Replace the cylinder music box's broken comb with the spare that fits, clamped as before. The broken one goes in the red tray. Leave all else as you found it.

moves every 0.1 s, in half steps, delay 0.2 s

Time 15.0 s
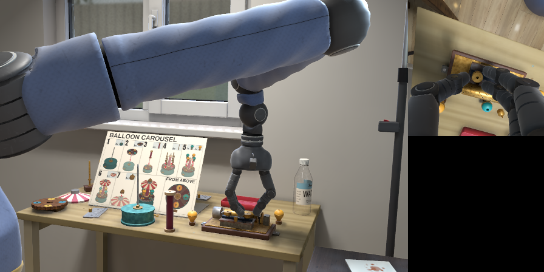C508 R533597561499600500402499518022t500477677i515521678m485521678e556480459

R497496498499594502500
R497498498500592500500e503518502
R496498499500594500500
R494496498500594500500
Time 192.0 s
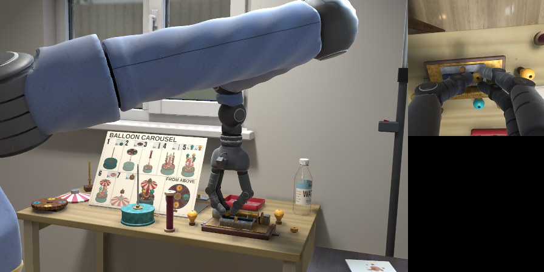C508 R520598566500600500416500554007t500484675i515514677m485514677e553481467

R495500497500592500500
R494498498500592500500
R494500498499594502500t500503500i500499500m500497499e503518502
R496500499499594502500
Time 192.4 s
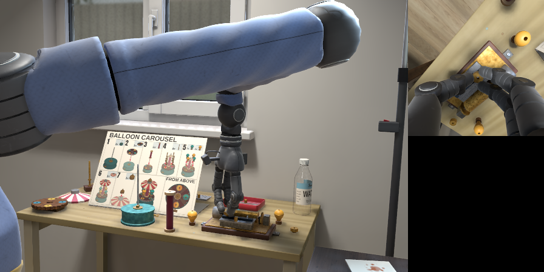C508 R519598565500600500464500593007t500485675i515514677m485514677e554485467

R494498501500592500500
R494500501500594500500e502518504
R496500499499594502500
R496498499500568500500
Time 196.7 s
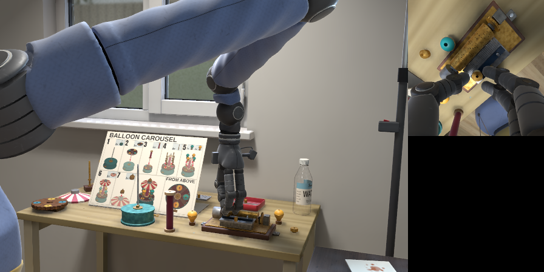C508 R518597567500600500543500410022t500477677i515521678m485521678e545463471

R497496498501402498500
R497496498500402500500
R498498496500402500500e484478509
R499498497501402498500
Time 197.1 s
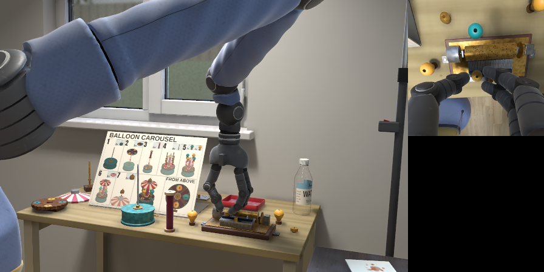C508 R518597566500600500593500464022t500477677i515521678m485521678e542457472

R497498498501414498500t500502500i500499500m500499500
R497504498500454500500t500505498i500496499m500496499
R498506499t500505500i500495500m500495500e512522501
Rt500505500i500495500m500495500e519532496
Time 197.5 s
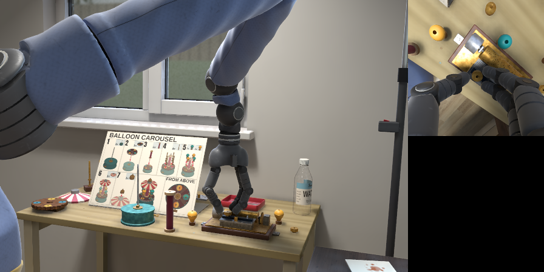C508 R518597566500600500594500535021t500477677i515521678m485521678e538452474

R498500499i500496501m500496501e518528495
R498498499t500499500i500495500m500495500e515524496
R497498501500502500500i500500499m500495500e514522497
R498498499t500504499i500497499m500497499e508516498
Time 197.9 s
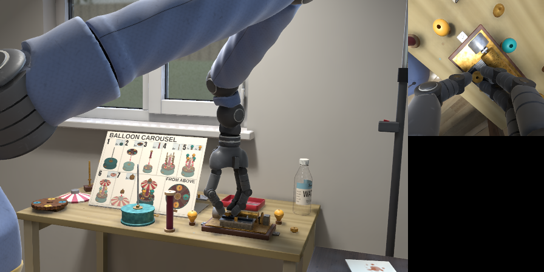C508 R518599566500600500592500539012t500482677i515517678m485516678e541456473

Rt500510497i500495498m500496498
Rt500512496i500493498m500494497
Rt500509497m500495497
Rm500494497
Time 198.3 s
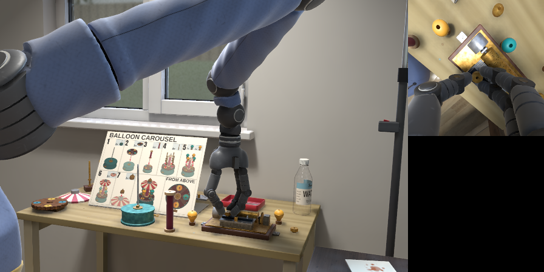C508 R518599566500600500592500538010t500482677i515515678m485514679e543459472

hold
R500500500
hold
Rt500509496i500493497
Rt500510496i500492497m500494498
Rt500512496i500491497m500493498
Rt500512495
R497500501500526500500e523540494
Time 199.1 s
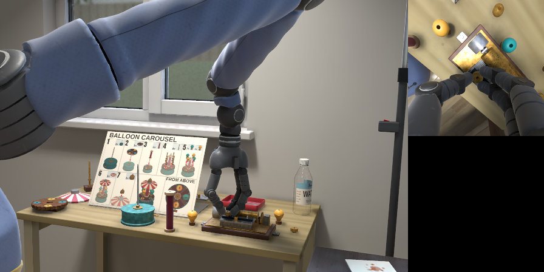C508 R518599566499600500592501538008t500483676i515515678m485514677e543459472

R497500501500562500500e543582486
R500500500500582500500
R500500500500586500500t500507498i500494498m500494498
R500502500498586499500t500503499i500498499m500497499
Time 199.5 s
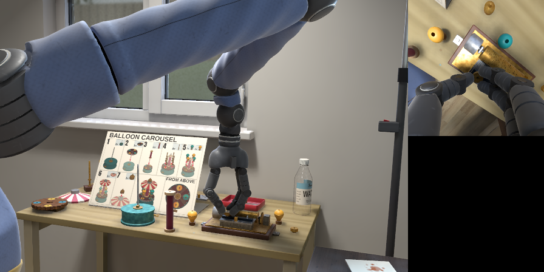C508 R518599566499600500599501517006t500485675i515513678m485514678e547466470

R500502500498588499500
R500502500500586500500
R500502500500588500500e507524500
R500502500500588500500
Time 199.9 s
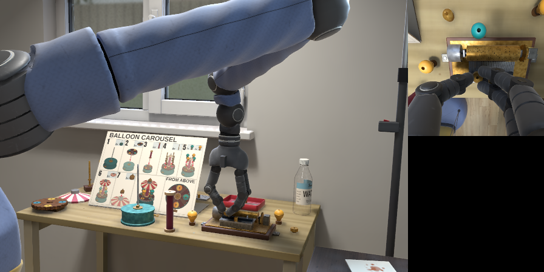C508 R518598566500600500588500453006t500484676i515513677m485513678e550473469

R500502500500588500500e506520502
R501502498499588502500e501504503
R501502498497586501500
R501500498498588499500
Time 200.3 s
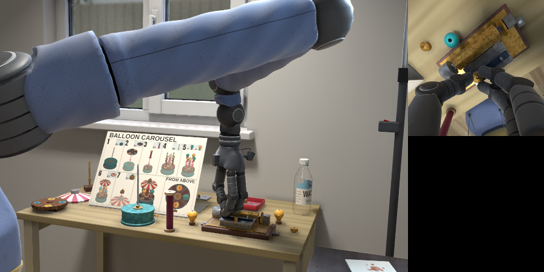C508 R519598567500600501541501409006t500484676i515513677m485514678e551477469

R501502498500588500500e507524500
R499502497500586500500
R499502497500586500500
R499502497499588502500e506518499
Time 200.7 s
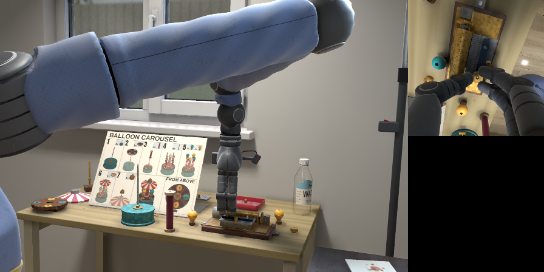C508 R519598567500600500476500403007t500484676i515513677m485514678e552479468

R501500496499586502500
R499500497498586499500e501504503
R499502497498588499500e496488502
R498500496499588502500
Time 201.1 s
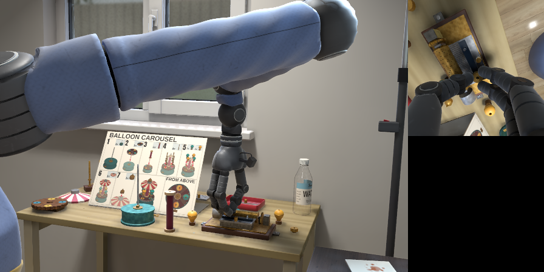C508 R520598567500600500422500438007t500484676i515513677m485514678e553482468

R498500496499588502500e505512496
R498502496500586500500
R497502498500586500500e502508501
R497502498499586502500
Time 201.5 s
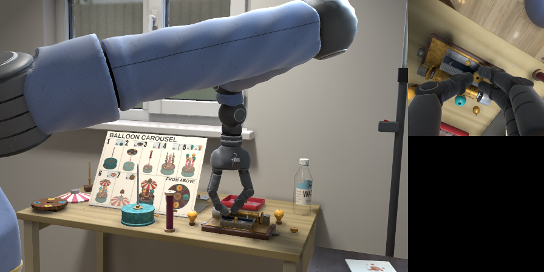C508 R520598566500600500400500499007t500484676i515512677m485515678e553481468

R497500498499588502500e503510499
R497502498500588500500e496490502
R498502499500588500500i500502501e495488504
R498502499500588500500i500504502m500494498
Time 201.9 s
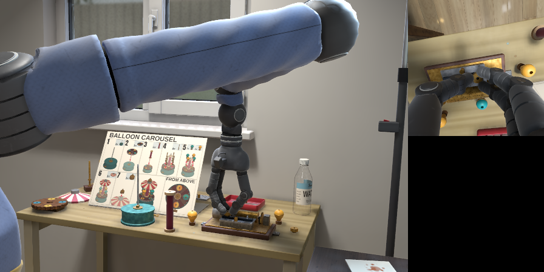C508 R519598565499600500421500561006t500485676i515510676m485516678e554482467

R497502501500588500500
R499502502500588500500i500507503m500493497e506518499
R500502500500588500500e498496503
R500502500500588500500e495488504
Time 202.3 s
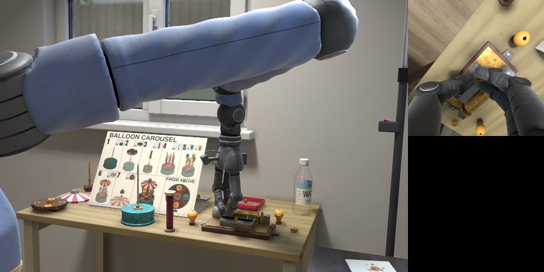C508 R519598565500600500466500594004t500485675i515507675m485517679e554482467

R500502500500588500500
R500502500500570500500i500506503m500496499
R501504498500546500500e502508501
R501504498500534500500
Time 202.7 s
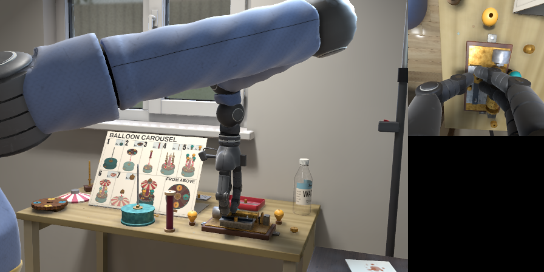C508 R518598566500600500539500592003t500485675i515506674m485515678e553481467

R498496499500492500500
hold
hold
hold
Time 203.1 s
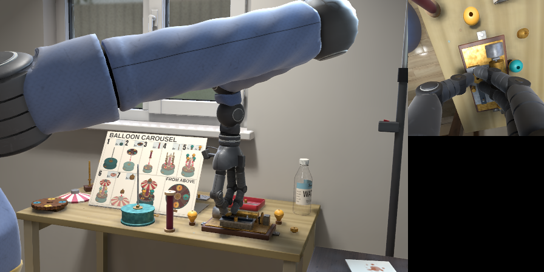C508 R518598566499600500555500584002t500486675i515506675m485515678e553481467

hold
R498502499t500502500
R501502498t500499500i500507502m500499499
R501498498t500494501i500511503m500504500
R501494498500492500500t500491501i500514503m500506500
R501492498501460498500t500492501i500514503m500506501
R499494497501426498500
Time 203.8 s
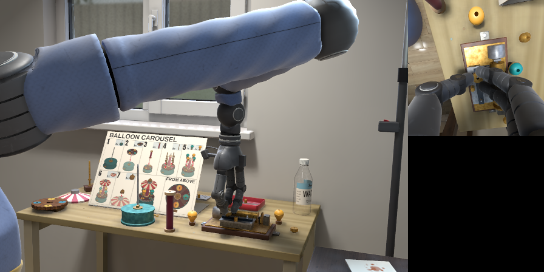C508 R518598566499600500551500586008t500483676i515511676m485516677e553481467

R498494499501412498500i500503500e494486506
R500496500501406498500
R500496500501406498500e493486507
R500498500499406497500
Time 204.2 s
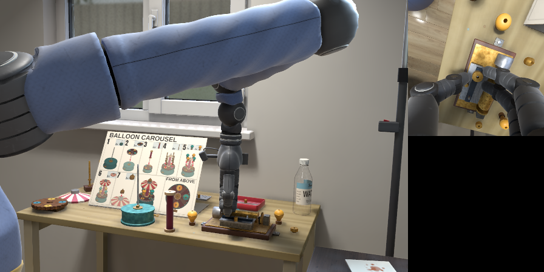C508 R519597565499600501498499600022t500477676i515522678m485521678e553479467

R500496500501406498500e491486510
R500498500500406500500
R499496502500406500500e492486509
R499496502501406498500
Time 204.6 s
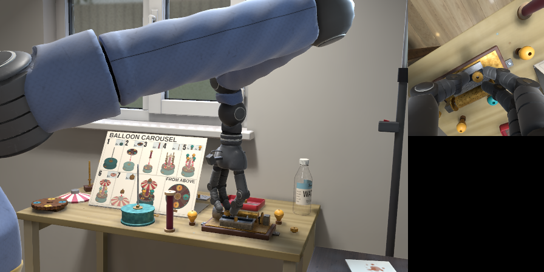C508 R519598565499600500432500573022t500477676i515522678m485521678e551475468

R499496502501406498500e490482508
R497498501501408498500
R497496501501406498500e489480509
R497496501501406498500
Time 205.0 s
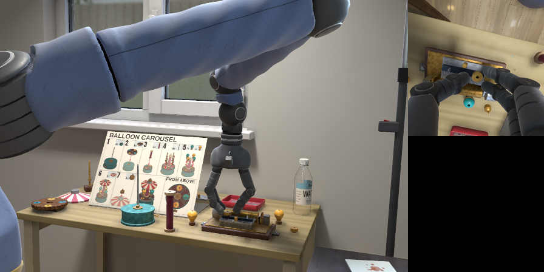C508 R520597566500600500400500510022t500477676i515522678m485521678e549471469

R497496501501408498500
R496498502500406500500e487482513
R496500502500418500500m500499500
R497502501501454498500t500504499i500497499m500496499e498504506
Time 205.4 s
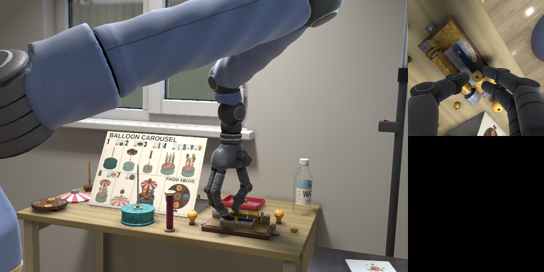C508 R519597566500600500414500449022t500477676i515522678m485521678e547466470

R498506499t500505500i500496500m500495500e510524499
Rm500495500e513528499
R498500499500502500500t500503501i500497501m500496501e512528501
Rt500504500i500496500m500495500e511526498
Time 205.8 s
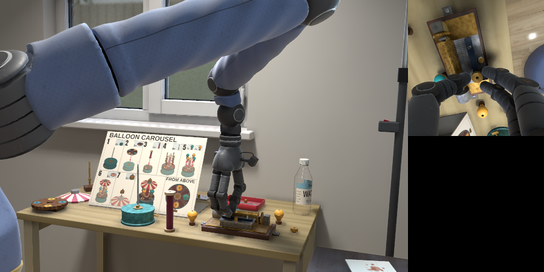C508 R519599567500600500439500420017t500480676i515520677m485519678e546465471

R498498499500502500500t500499500i500495500m500499500
Rt500499500i500495500
Rt500504498i500498499m500496498
Rt500509497i500496498m500492497
